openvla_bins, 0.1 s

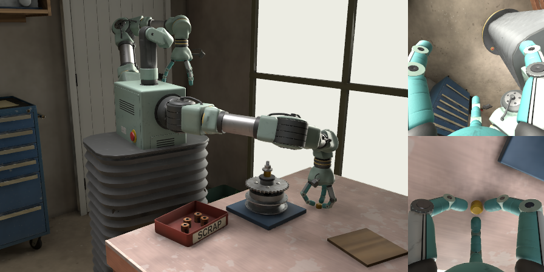R 416 250 1481, 0 97 25, -50 -22 84, 30, tips 0 -23 133, 20 12 132, -20 11 132. L -99 -251 1854, 0 97 26, 51 22 -83, 142, tips 0 82 147, 71 -41 147, -71 -41 147. Base. Camera 636, 0 -97 -26

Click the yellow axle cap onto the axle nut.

128 129 128 128 128 128 54 128 128 128 128 128 128 128 128 128 128 128 128 128 128 128 255 128 128 128 128 128 128 128 128 128 128 128 128
